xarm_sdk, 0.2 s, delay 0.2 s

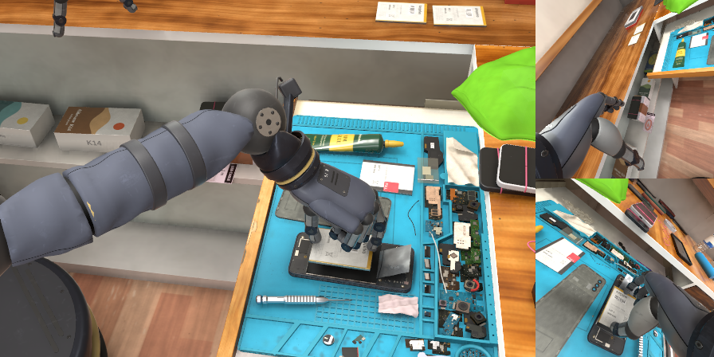R 541 -540 705, 1 0 -100, 67 -75 0, 40, tips 15 9 124, 15 82 126, 6 46 63, -10 43 56, -22 41 51. L 435 -73 866, 0 0 -100, -100 0 0, 96, tips 15 12 123, 21 -106 124, 4 -106 125, -13 -107 122, -28 -104 102. Camera 177 -951 1338, 38 62 -69, 82 -57 -6
right.set_servo_cartesian([541.2, -540.2, 704.8, 180.0, -0.4, 41.8])
right.set_gripper_position(356)
right.move_thumb(15.2, 8.7, 124.4)
right.move_index(15.4, 82.3, 125.5)
right.move_middle(6.3, 45.5, 62.9)
right.move_ring(-10.2, 42.7, 55.9)
right.move_little(-21.5, 41.4, 51.0)
left.set_servo_cartesian([434.9, -72.8, 866.2, 180.0, 0.0, -90.0])
left.set_gripper_position(850)
left.move_thumb(15.1, 12.0, 123.1)
left.move_index(21.1, -105.6, 124.2)
left.move_middle(4.0, -106.2, 125.3)
left.move_ring(-12.6, -106.9, 121.5)
left.move_little(-28.1, -104.4, 102.2)

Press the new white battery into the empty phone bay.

right.set_servo_cartesian([539.1, -543.9, 698.0, 180.0, -0.1, 41.4])
right.set_gripper_position(223)
right.move_thumb(16.0, 23.2, 123.4)
right.move_index(16.2, 69.0, 124.4)
right.move_middle(6.4, 44.7, 63.5)
right.move_ring(-10.5, 43.1, 55.6)
right.move_little(-21.1, 41.3, 51.0)
left.set_servo_cartesian([434.9, -72.7, 866.2, 180.0, 0.0, -90.0])
